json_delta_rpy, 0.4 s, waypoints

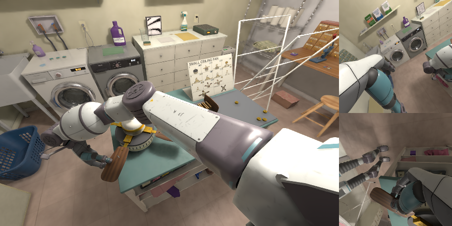R 499 117 95, -61 -80 -4, 0 4 -100, 3, tips 21 45 153, 34 69 155, 9 69 155. L 454 477 558, 0 0 -100, -100 0 0, 119, tips 21 14 152, 30 -130 154, 6 -130 154. Base. Head -25 46. Camera 150 -34 686, 63 -29 -72, -42 -91 0

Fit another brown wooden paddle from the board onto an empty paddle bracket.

{"right": {"position": {"x": -0.1, "y": -0.4, "z": -0.1}, "grip": 0.15, "thumb": {"thumb_x": 0.0, "thumb_y": -6.8, "thumb_z": -0.2}, "index": {"index_x": 0.0, "index_y": 6.2, "index_z": 0.0}, "middle": {"middle_x": 0.0, "middle_y": 7.2, "middle_z": 0.0}}, "left": {"position": {"x": 0.0, "y": -0.1, "z": 0.1}}, "base": {"forward": 0.0, "left": -0.1, "turn_left": 0.0}, "head": {"pan": 0.1, "tilt": 0.0}}
